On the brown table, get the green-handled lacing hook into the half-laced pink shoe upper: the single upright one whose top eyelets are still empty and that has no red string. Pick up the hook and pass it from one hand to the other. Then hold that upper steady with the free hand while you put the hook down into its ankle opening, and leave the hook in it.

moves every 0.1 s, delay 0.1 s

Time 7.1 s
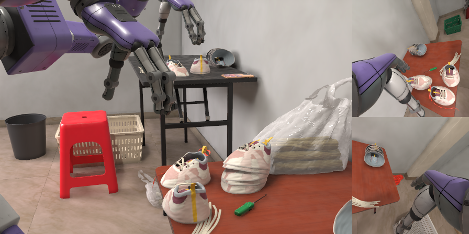C517 R485529371500600500583500445096t515488623i521606624m504606625r487607622e422488322 L500514475500600500417500555096t515512623i521394624m504394625r487393622e438517520

hold
Rm500498500
Ri498500500m500481499r500489501
Ri496500500m500456485r500458494 L500500500
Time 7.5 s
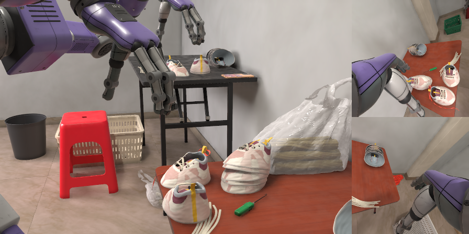C517 R485529371500600500583500445096t515488623i521606624m504605625r487606622e422488322 L500514475500600500417500555096t515512623i521394624m504394625r487393622e438517520

Ri495500500m502445462r502437467
Rm502459456r503449447
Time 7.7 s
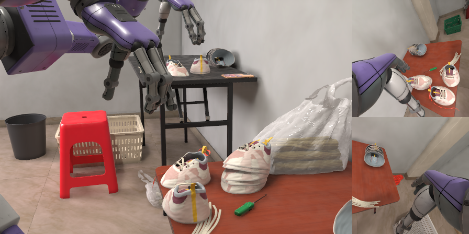C517 R485529371500600500583500445086t515488623i518605624m504573618r487578620e422488322 L500514475500600500417500555096t515512623i521394624m504394625r487393622e438517520

Ri498500500m502482469r502477457
Rr501496479
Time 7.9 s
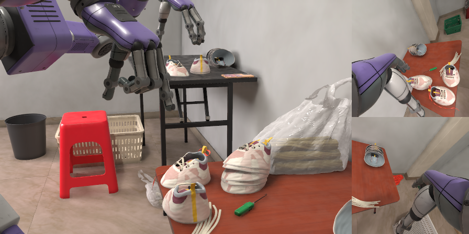C517 R485529371500600500583500445072t515488623i516604624m506546585r490540581e422488322 L500514475500600500417500555096t515512623i521394624m504394625r487393622e438517520

Rm500499493r500499493
Rr500500495
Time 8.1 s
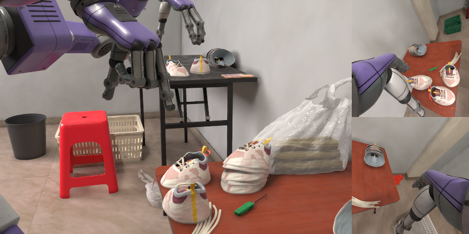C517 R485529371500600500583500445072t515488623i516605624m506544579r490540571e422488322 L500514475500600500417500555096t515512623i521394624m504394625r487393622e438517520

hold
Rr500501498 Li501500500r500511501
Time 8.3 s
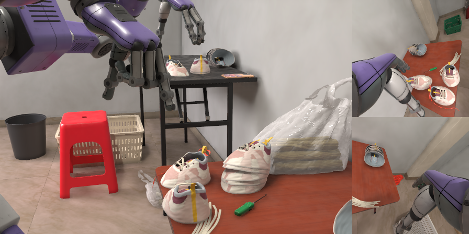C517 R485529371500600500583500445072t515488623i516605624m506544575r490540567e422488322 L500514475500600500417500555096t515512623i521394624m504394625r487393622e438517520

Li502500500m501500500r500542494
Li502500500m502500500r502563467
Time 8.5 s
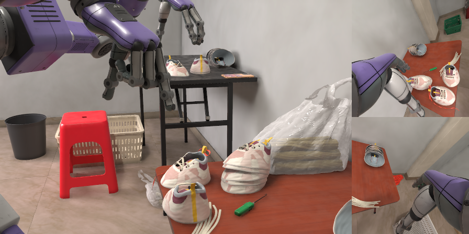C517 R485529371500600500583500445072t515488623i516605624m506543575r490540566e422488322 L500514475500600500417500555096t515512623i522394624m504394625r487400622e438517520

Lm502500500r503551448
Lr503524456
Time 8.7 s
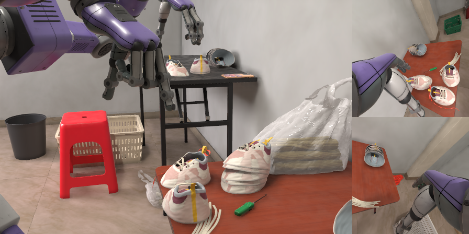C517 R485529371500600500583500445072t515488623i516605624m506543575r490540566e422488322 L500514475500600500417500555096t515512623i523395624m505394625r488449603e438517520

Lr501504478
Lr500501493
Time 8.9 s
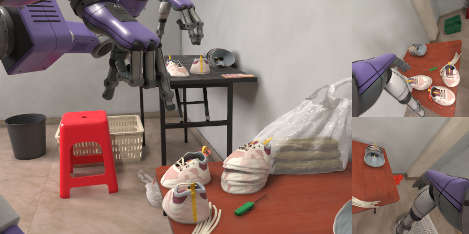C517 R485529371500600500583500445072t515488623i516605624m506543575r490540566e422488322 L500514475500600500417500555096t515512623i523394624m506394625r490460572e438517520

Li501502501r500499495
L503505497t500494501i501509501m500506500r500499497
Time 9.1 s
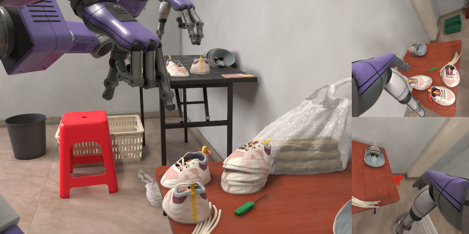C517 R485529371500600500583500445072t515488623i516605624m506543575r490540566e422488322 L500514475500600500417500555096t515512623i523394624m506394625r490461569e438517520

L507512492500501500500t500489501i500514501m500512500
L513522485500502500500t500489501i500512500m500512500
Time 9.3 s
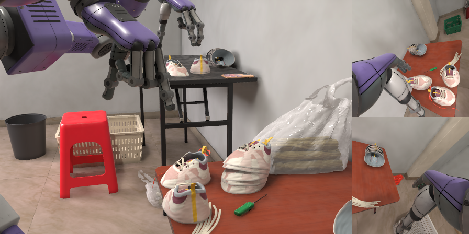C517 R485529371500600500583500445072t515488623i516605624m506543575r490540566e422488322 L501516474500600500417500555095t515509624i524401626m506397625r490460566e438517520

L520532478500503500500t500488500i500510500m500512500
L523537474500504500500t500487500i500511500m500512500
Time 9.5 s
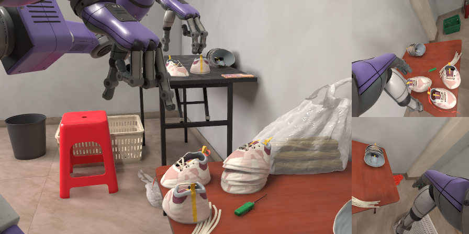C517 R485529371500600500583500445072t515488623i516605624m506543575r490540566e422488322 L505521471500600500418500557079t515501624i524409625m506406625r490460566e438517520

L524539472500504500500t500487500i500512500m500512500
L524540471500504499500t500487500i500511500m500512500
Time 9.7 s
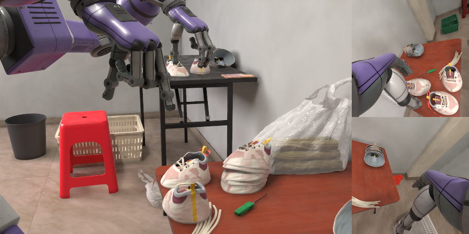C517 R485529371500600500583500445072t515488623i516605624m506543575r490540566e422488322 L510530465499600500420499559063t515493624i524416626m506413625r490460566e440517520

L524539473499503499500t500489500i500511500m500512500
L525541472499503499500t500490500i500505500m500511500
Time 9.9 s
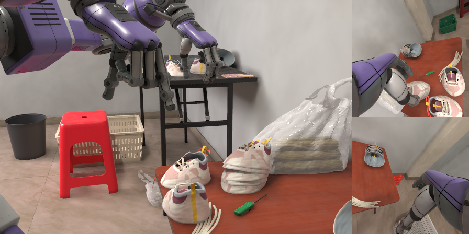C517 R485529371500600500583500445072t515488623i516605624m506543575r490540566e422488322 L515538459499600500421499562049t515485624i524423626m506421625r490460566e443516519

L525541472500504499500t500498500i500505500m500505500
L524539472500504499500t500498500m500503500
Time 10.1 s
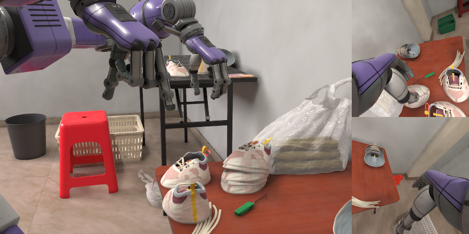C517 R485529371500600500583500445072t515488623i516605624m506543575r490540566e422488322 L520547452499600500423499563037t515480624i524427626m506428625r490460566e447514517

L524540472500504499500t500501500i500502500
L525540472500503499500t500493499i500504499m500504499r500500499
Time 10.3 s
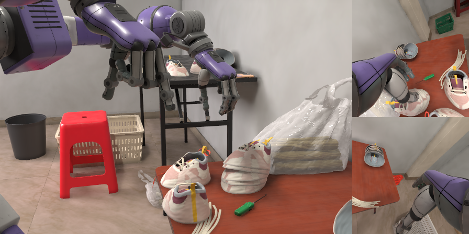C517 R485529371500600500583500445072t515488623i516605624m506543575r490540566e422488322 L525556446499600500425499566036t515480624i524429626m506429625r490460566e452512514

L525540472499503499500t500498500i500500499m500501500r500500499
L523540473499504499500t500496500i500502500m500502500
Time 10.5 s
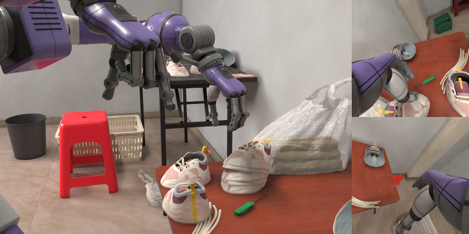C517 R485529371500600500583500445072t515488623i516605624m506543575r490540566e422488322 L531564440499600501426499568031t515477624i524431625m506431625r490460566e459510510

L521541476500503499500t500501500i500498500m500499500r500500501
L518542480500502499500r500500501e526502473
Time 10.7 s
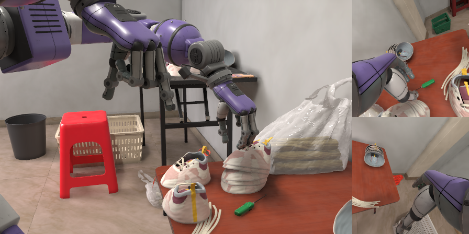C517 R485529371500600500583500445072t515488623i516605624m506543575r490540566e422488322 L535573435499600500428499570030t515476624i524431625m506431625r490460565e466508505

L514543485499502499500t500501500i500499500e520508477
L510544489499502499500e520509476
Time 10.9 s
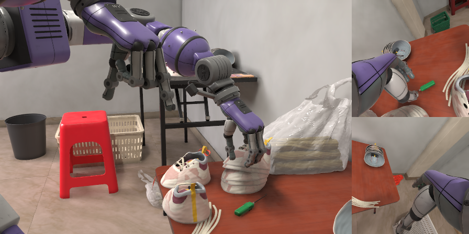C517 R485529371500600500583500445072t515488623i516605624m506543575r490540566e422488322 L539583431499600500429499571032t515477624i524430625m506430625r490460566e472508498

L509545489500502499500e520507473
L508537491e517504474
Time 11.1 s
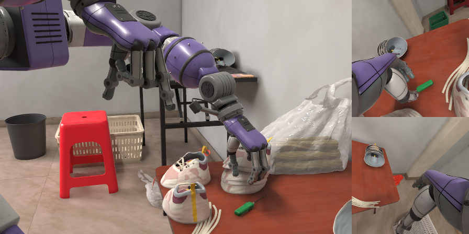C517 R485529371500600500583500445072t515488623i516605624m506543575r490540566e422488322 L541592428499600500431499572032t515477624i524430625m506430625r490460566e476509493

L506527494e512505480
L504516497e507505488
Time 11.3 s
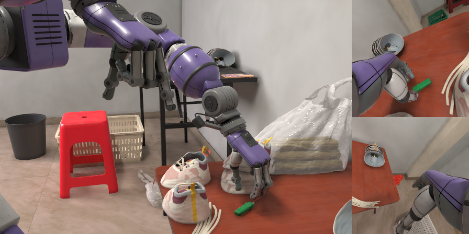C517 R485529371500600500583500445072t515488623i516605624m506543575r490540566e422488322 L542600426500600500431500572032t515477624i524430625m506430625r490460566e480511487

hold
hold
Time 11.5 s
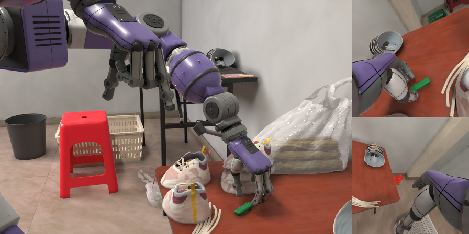C517 R485529371500600500583500445072t515488623i516605624m506543575r490540566e422488322 L543603426500600500431500572032t515477624i524430625m506430625r490460566e482512485

hold
L500500500
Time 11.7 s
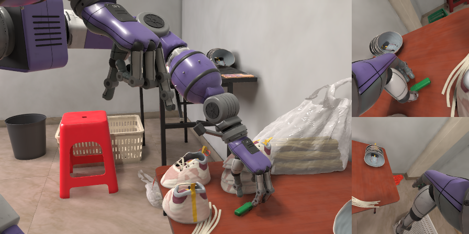C517 R485529371500600500583500445072t515488623i516605624m506543575r490540566e422488322 L543603426500600500431500572032t515477624i524430625m506430625r490460566e482512484

L501502500
L501504500
L501505500
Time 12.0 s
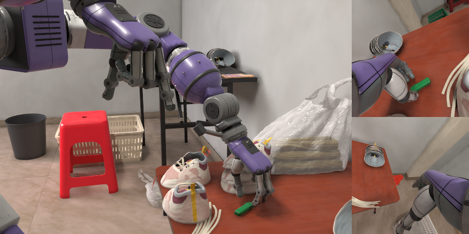C517 R485529371500600500583500445072t515488623i516605624m506543575r490540566e422488322 L543603426500600500431500572032t515477624i524430625m506430625r490460566e482512484

L501506500
L500506500e502500496
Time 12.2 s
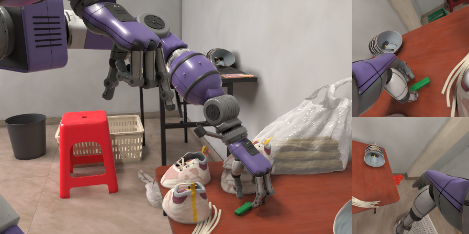C517 R485529371500600500583500445072t515488623i516605624m506543575r490540566e422488322 L543604426500600500431500572032t515477624i524430625m506430625r490460566e482513484

L500506500e502500496
L501505500e502500496
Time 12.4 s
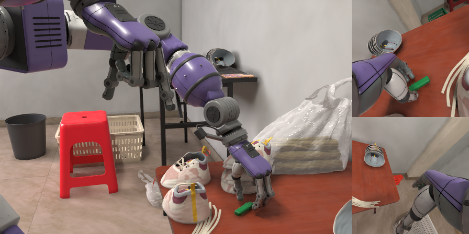C517 R485529371500600500583500445072t515488623i516605624m506543575r490540566e422488322 L543605426500600500431500572032t515477624i524430625m506430625r490460566e483513483

L500506501
L500505500
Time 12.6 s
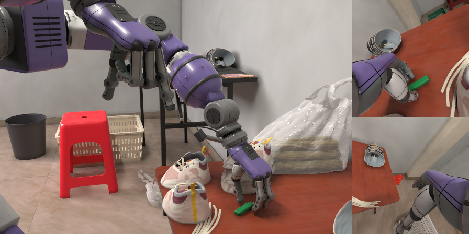C517 R485529371500600500583500445072t515488623i516605624m506543575r490540566e422488322 L543607426500600500431500572032t515477624i524430625m506430625r490460566e483513482

L500506500
L500505500
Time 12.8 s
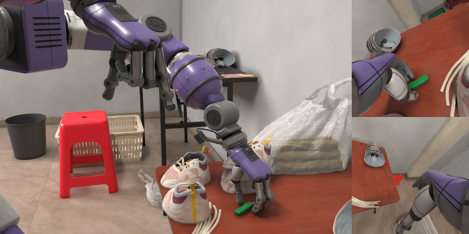C517 R485529371500600500583500445072t515488623i516605624m506543575r490540566e422488322 L543608426500600500431500572032t515477624i524430625m506430625r490460566e483513481

L499500500
Lt500499500
